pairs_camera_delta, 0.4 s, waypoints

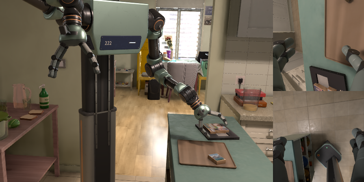R -200 -63 885, 6 99 -10, -99 7 13, 126, tips 0 -75 146, 12 74 147, -12 74 147. L 415 198 1432, 62 77 -14, -72 63 30, 96, tips 0 57 146, 12 -56 147, -12 -56 147. Base. Camera 619, 3 -97 -23

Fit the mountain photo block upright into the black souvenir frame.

R: position x=+0 y=+0 z=+0 rotation rx=-0.1 ry=+0.0 rz=+0.0 | L: position x=-6 y=+16 z=-27 rotation rx=-10.7 ry=-22.6 rz=+10.1 grip=-1 thumb thumb_x=+0 thumb_y=+0 thumb_z=+0 index index_x=+0 index_y=+0 index_z=+0 middle middle_x=+0 middle_y=+0 middle_z=+0 | base forward=+0 left=+0 turn_left=+0.0
